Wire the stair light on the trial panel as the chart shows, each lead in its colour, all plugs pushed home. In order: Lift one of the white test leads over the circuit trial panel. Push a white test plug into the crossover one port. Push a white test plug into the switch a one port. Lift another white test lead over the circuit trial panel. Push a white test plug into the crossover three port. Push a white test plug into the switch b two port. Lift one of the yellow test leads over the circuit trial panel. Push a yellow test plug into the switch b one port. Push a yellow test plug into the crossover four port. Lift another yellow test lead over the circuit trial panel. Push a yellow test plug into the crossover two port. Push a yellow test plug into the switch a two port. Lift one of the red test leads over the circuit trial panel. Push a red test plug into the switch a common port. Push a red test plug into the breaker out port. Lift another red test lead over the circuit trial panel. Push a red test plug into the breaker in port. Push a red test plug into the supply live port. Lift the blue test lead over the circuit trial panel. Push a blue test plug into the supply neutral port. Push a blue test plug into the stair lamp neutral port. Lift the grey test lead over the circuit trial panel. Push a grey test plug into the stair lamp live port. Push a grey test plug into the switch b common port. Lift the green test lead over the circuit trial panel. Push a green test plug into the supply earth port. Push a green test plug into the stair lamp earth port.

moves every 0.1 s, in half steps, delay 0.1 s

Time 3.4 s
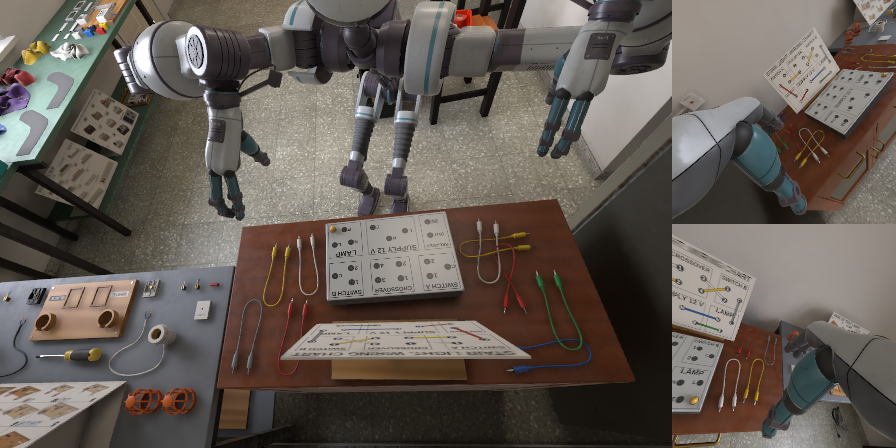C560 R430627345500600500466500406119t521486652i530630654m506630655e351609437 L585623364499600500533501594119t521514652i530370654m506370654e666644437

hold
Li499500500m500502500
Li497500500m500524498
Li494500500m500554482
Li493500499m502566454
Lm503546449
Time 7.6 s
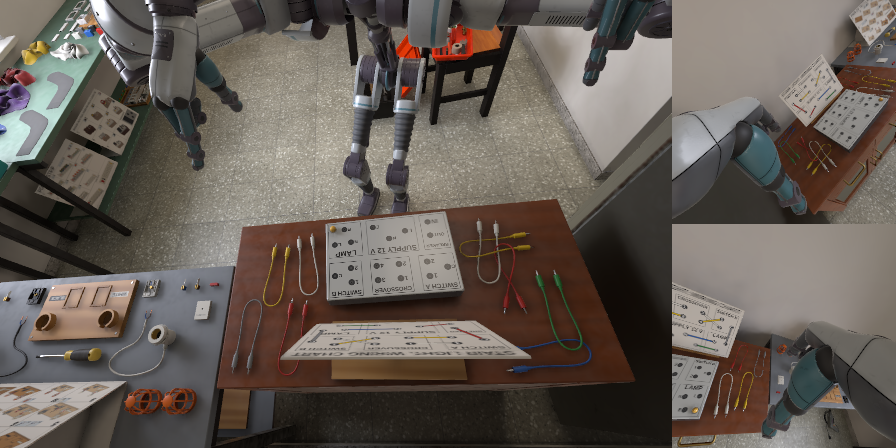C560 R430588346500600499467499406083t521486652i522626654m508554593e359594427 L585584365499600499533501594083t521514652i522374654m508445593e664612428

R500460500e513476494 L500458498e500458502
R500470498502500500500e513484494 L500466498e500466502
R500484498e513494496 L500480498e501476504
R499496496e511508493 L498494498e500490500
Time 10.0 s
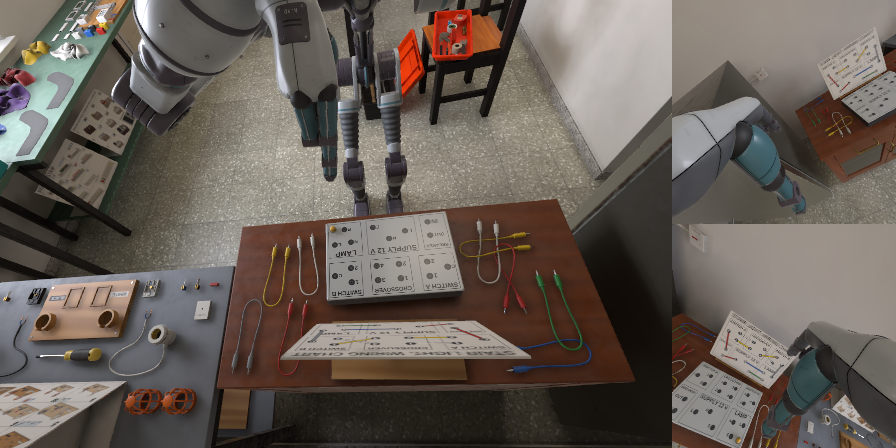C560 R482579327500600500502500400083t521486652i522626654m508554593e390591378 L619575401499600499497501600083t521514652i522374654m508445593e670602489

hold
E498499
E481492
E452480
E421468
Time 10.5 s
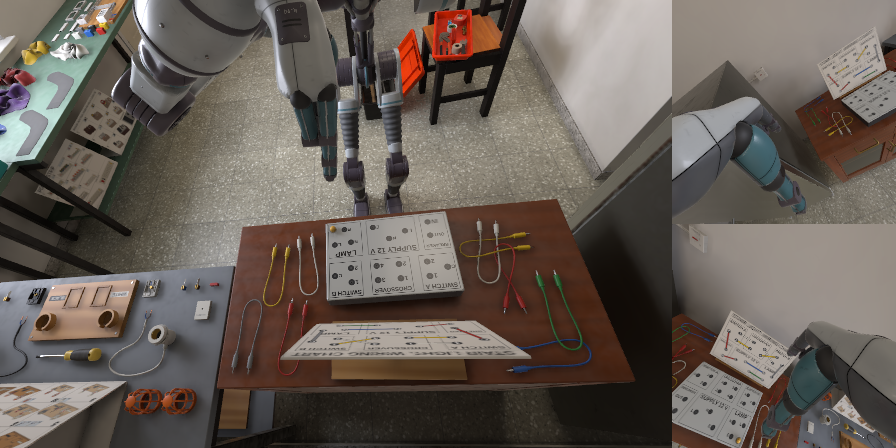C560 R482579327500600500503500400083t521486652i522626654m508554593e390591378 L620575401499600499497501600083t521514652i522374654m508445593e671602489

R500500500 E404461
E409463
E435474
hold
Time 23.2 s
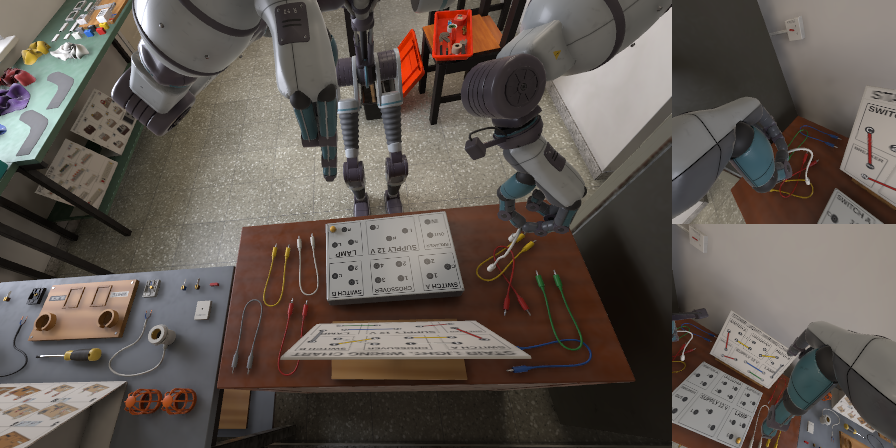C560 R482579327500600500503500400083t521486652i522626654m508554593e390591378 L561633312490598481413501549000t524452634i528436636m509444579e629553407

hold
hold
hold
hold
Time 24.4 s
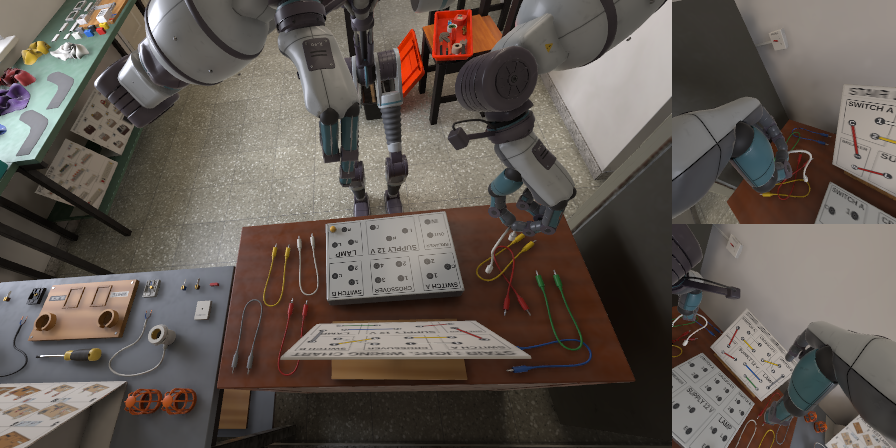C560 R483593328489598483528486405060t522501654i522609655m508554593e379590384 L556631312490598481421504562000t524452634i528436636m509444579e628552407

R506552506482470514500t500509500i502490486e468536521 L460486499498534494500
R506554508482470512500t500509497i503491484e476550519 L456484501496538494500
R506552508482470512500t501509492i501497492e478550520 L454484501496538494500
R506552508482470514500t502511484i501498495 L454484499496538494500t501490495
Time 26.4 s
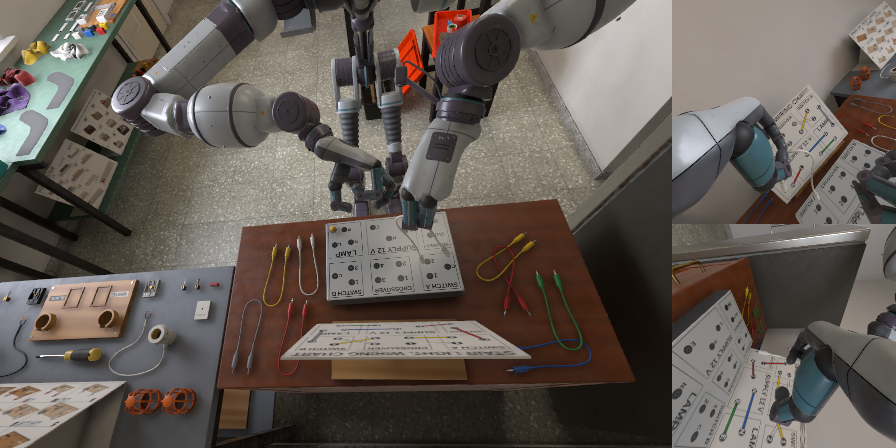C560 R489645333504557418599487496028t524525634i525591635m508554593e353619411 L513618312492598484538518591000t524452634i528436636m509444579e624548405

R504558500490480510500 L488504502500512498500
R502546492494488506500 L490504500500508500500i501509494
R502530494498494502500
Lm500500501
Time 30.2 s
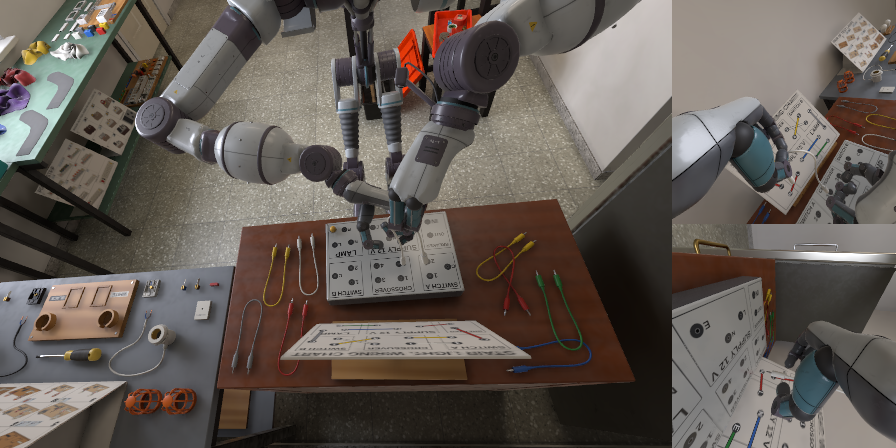C560 R505664318513549414599494511016t524532634i526582635m508554593e365628401 L510618312492598484547518586000t524452634i528436636m509444579e623548404

R527510451t500504500i501495500e535500469
R513502462t500504500i501495500e520494480
R502498480i500495500
Rt500503499i500495500
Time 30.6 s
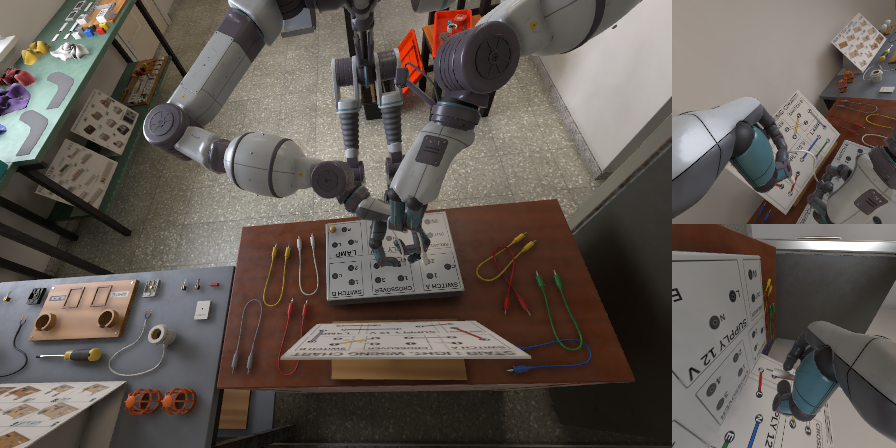C560 R510666308513549414599494511008t524536634i527575635m508554593e373629394 L510618312492598484547518586000t524452634i528436636m509444579e623548404

Rt499503499i500495500
Rt500504500i501495500
Rt500504500i501495500
Rt500504500i500495500
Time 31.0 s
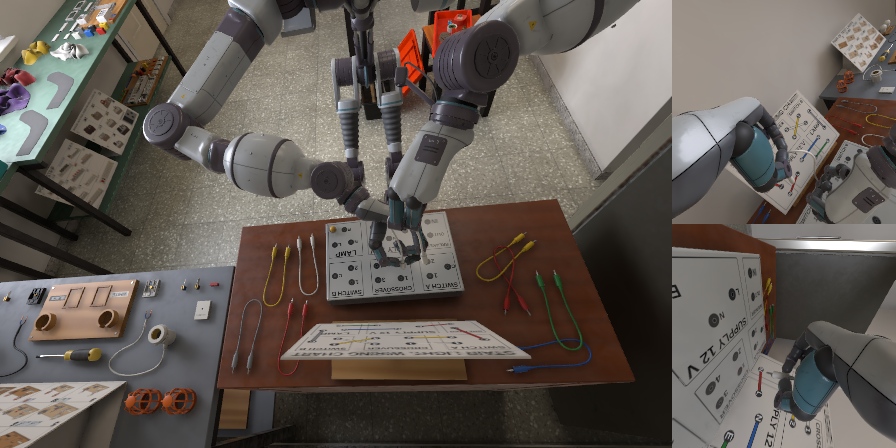C560 R510666308513549414599494511002t524540633i527570636m508554593e373628394 L510618312492598484547518586000t524452634i528436636m509444579e623548404

Rt500503499i500497499
Rt501510496i502491495m500500497
Rt502516493i503485491m500499496
Rt502517492i503484490m500500496
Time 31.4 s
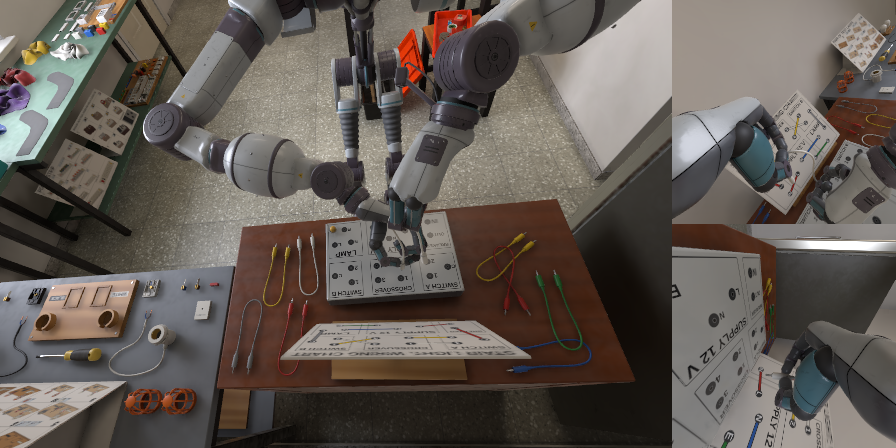C560 R510666308513549414599494511000t524542633i528567636m508554591e373628394 L510618312492598484547518586000t524452634i528436636m509444579e623548404

Rt503517492m501500496
Ri502484490m501500496
Rm500500496
Rm500500496
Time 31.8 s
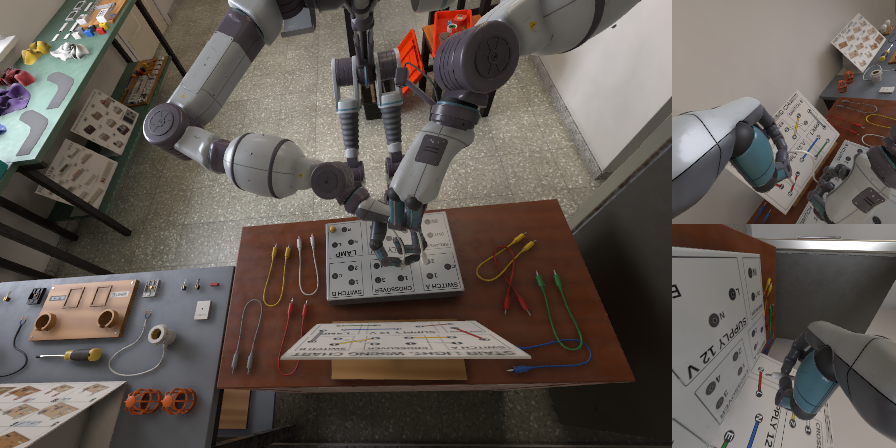C560 R510666308513549414599494511000t524543633i528567636m509554586e373628394 L510618312492598484547518586000t524452634i528436636m509444579e623548404

R500502498500500498500 L500504500
R500512496504500488500m500500496 L496530494
R500526494506500478500t502513494i502487493 L494562488
R498546492507500476500t501510495i501490494m500501497 L492580484t501490495
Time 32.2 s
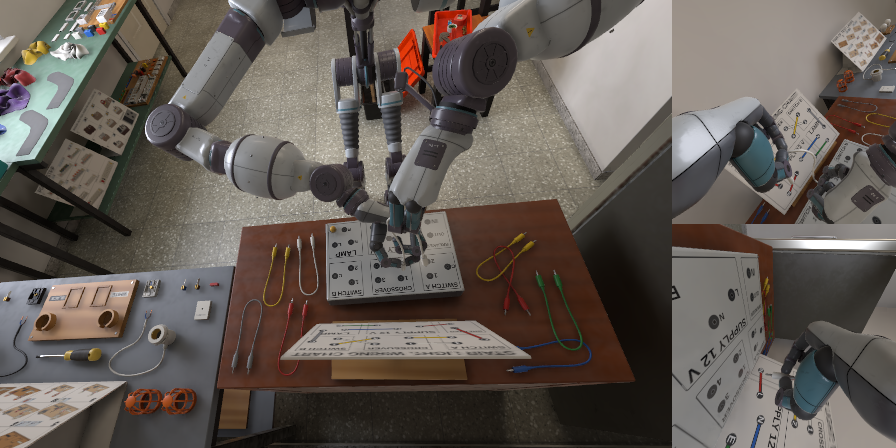C560 R510668308516550415599488511000t524543633i528567636m509554581e373630395 L510622311492598484547518587000t524452634i528436636m509444579e623549403

R498556492504500482500t502512494i502488493 L490572484t501491495
R500538496500500490500t502514493i503487492m500502499 L494546490
R500512500t502515493i503486492
Ri503486491
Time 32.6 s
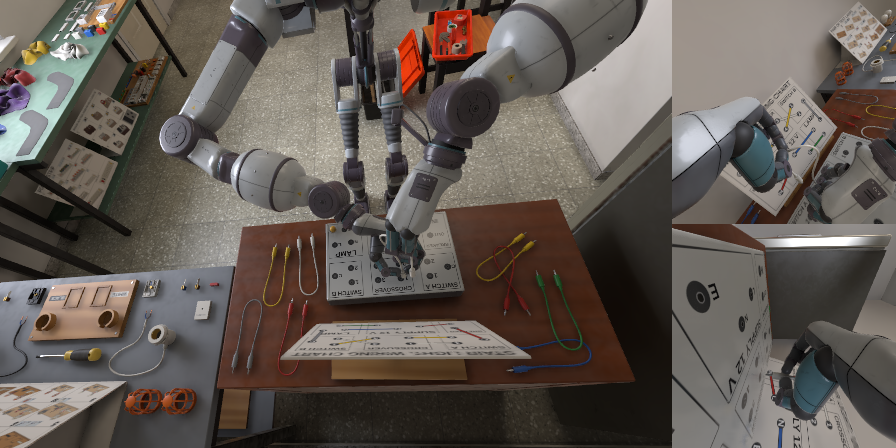C560 R510676307521551416597478511000t523543633i527567636m509556579e373642400 L508635308492598484547518587000t524452634i528436636m509444579e620555398

R500498504500500500500i503485491
R500500500
hold
hold
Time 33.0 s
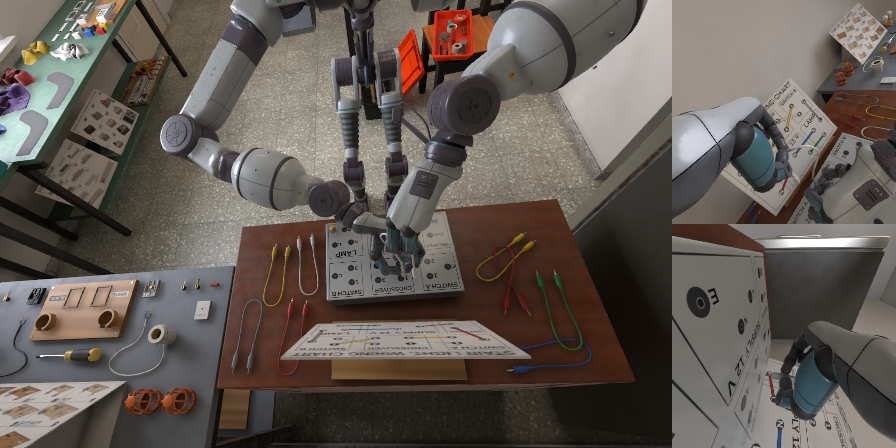C560 R510676307521550416597477511000t523543634i528567636m509556579e373642400 L508634309492598484547518586000t524452634i528436636m509444579e620555399

hold
Rt502512494i501489493m500500499
Rt502508496i501492495
hold
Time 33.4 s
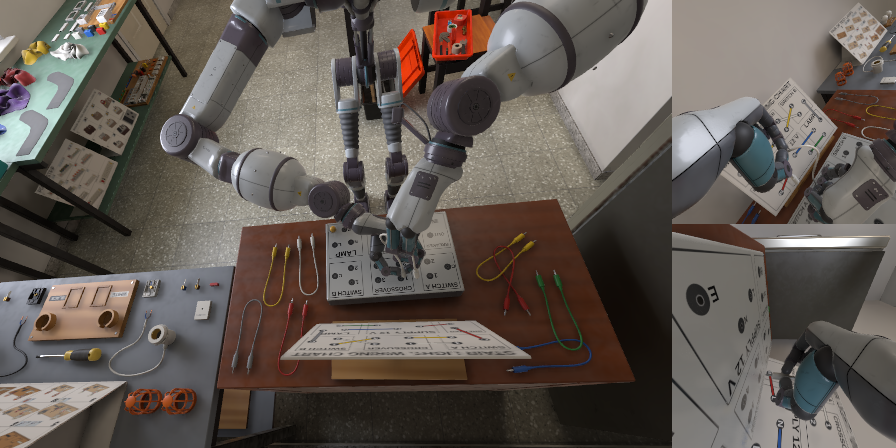C560 R510676307521550416597477511000t523542633i527567636m509556578e373642400 L508634309492598484547518586000t524452634i528436636m509444579e620555399

hold
R498502500498500502500t501509496
R496500502496498506500i501491495m500500501
R496500502494498508500t501510496
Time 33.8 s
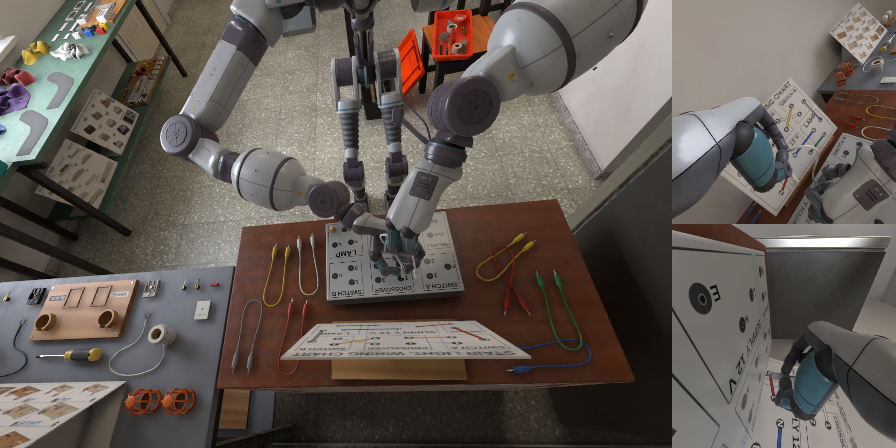C560 R510677307521550416597479511000t523542633i528567636m509556578e373642400 L508634309492598484547518586000t524452634i528436636m509444579e620555399

R496500500494500506500
R498508502496500504500t502511495
R498508500i502490494
R500508500
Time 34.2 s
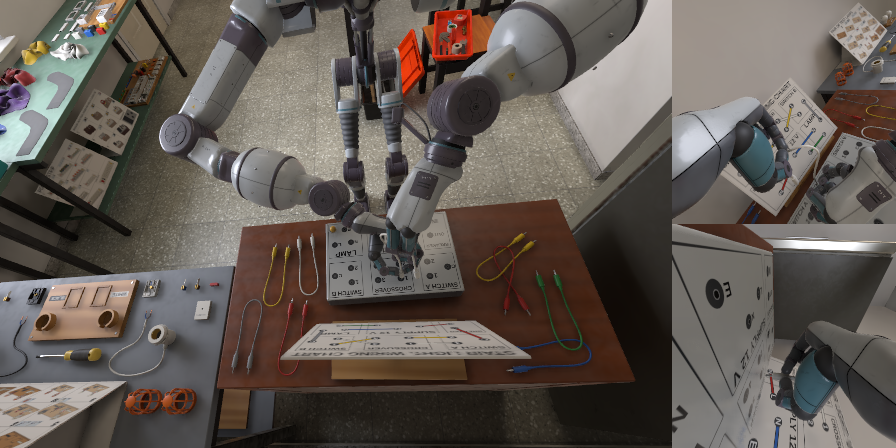C560 R509677307519548414598483512000t523542634i527567636m509556579e373642401 L508634309492598484547518586000t524452634i528436636m509444579e620555399

R500510500
Rt502512495i502489494
Rt502512494
Ri502489493
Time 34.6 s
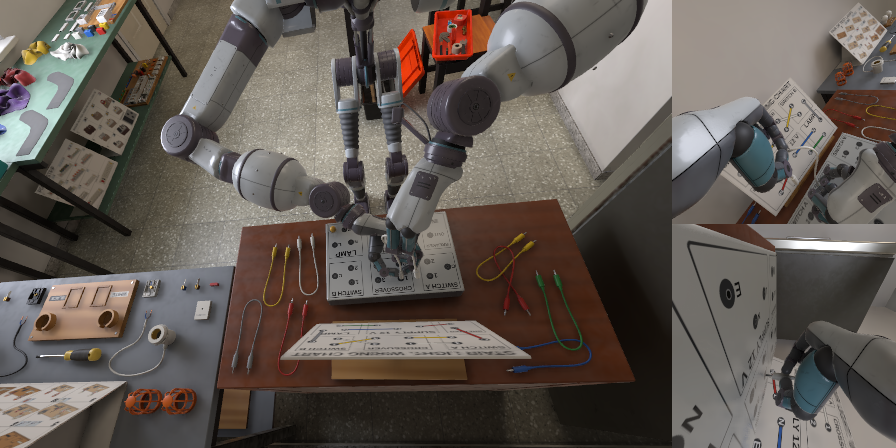C560 R509678307519548414598483512000t523542634i527567636m509556579e373643401 L508634309492598484547518586000t524452634i528436636m509444579e620555399

Rt502513494i502488493
hold
R500506498502500498500
R500514498t503514493i503487492
R500518498502506496500t503515493
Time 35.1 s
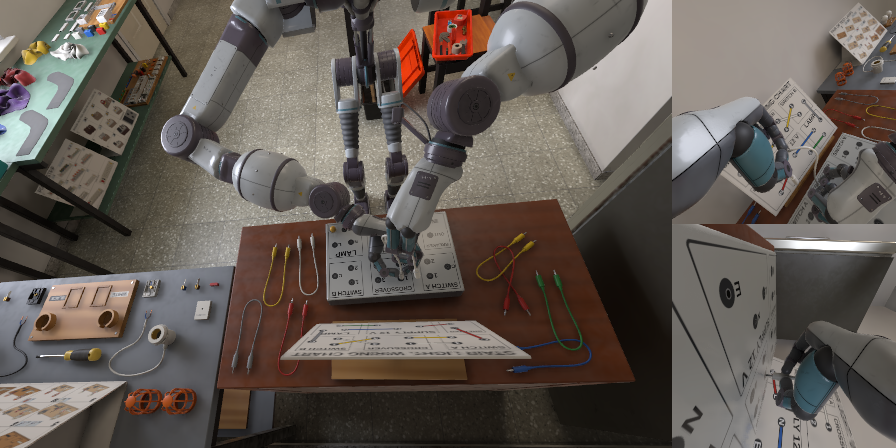C560 R509679307520548414598482512000t522542633i527567636m509556579e373643401 L508634309492598484547518586000t524452634i528436636m509444579e620555399

R500524498502514496500t504516492i503485491
R500526498502522496500t504517492i503484490
R500526496500526496500
R498528496500512496500
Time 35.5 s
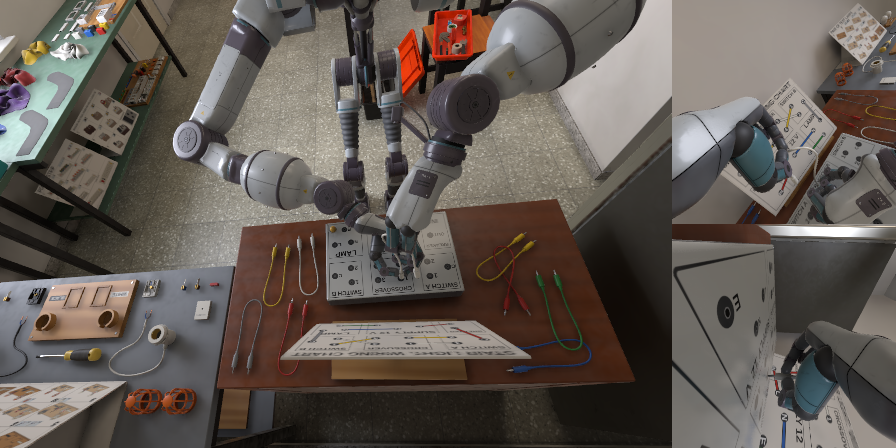C560 R509680307512548413598479502000t519543632i529567636m509556579e375651404 L508634309492598484547518586000t524452634i528436636m509444579e620555399

R494528496500492498500
R494524496500480500500
R494524496500478500500
R494520496500486500500
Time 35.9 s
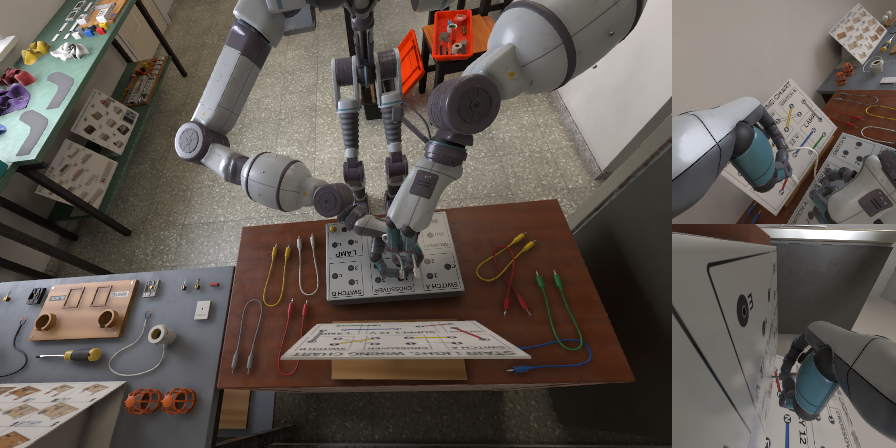C560 R509681307518547414597478508000t519544632i529567636m509556579e375653405 L508634309492598484547518586000t524452634i528436636m509444579e620555399

hold
hold
hold
R498488498502500506500 L502470502e506488510
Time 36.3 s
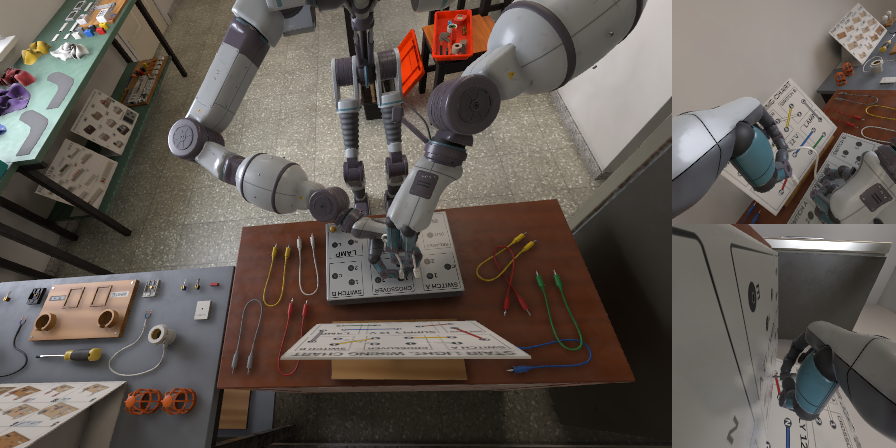C560 R509681307522547414597477512000t519544632i529567636m509556579e373648404 L508634309492598484547518586000t524452634i528436636m509444579e620555399

R500460498502500512500 L504440508e510474520
R504432500500500520500 L506420512e509462526
R508430508499500528500t505515493i501485491 L506428516e506466522
R506452506500500520500t505512494i501487492m500500499 L504452510
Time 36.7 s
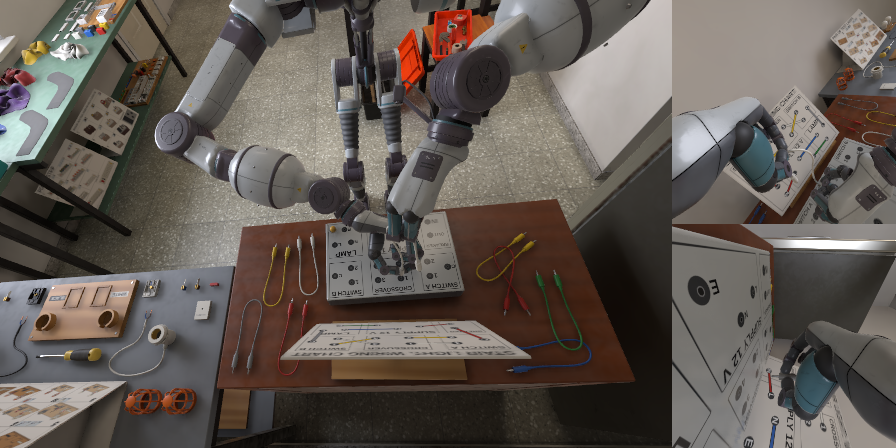C560 R509673307517549414598487512000t520543633i529567636m509556579e372638399 L509622311492598484547518586000t524452634i528436636m509444579e622551402

Rt505514493i501486491 L502484504
Rt505512494i500488492 L500504496
Rt504509496i500491495
Rt504507497i501492496
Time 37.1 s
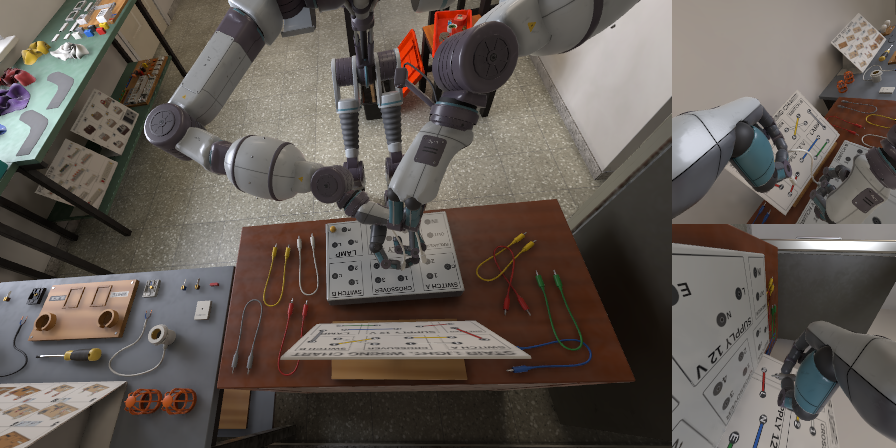C560 R509669308514550414599493512000t520543633i527567636m509556578e373629395 L509618312492598484547518586000t524452634i528436636m509444579e622548404

R500500502500500502500
Rt503508497i501492495 L502498504
hold
L500502500
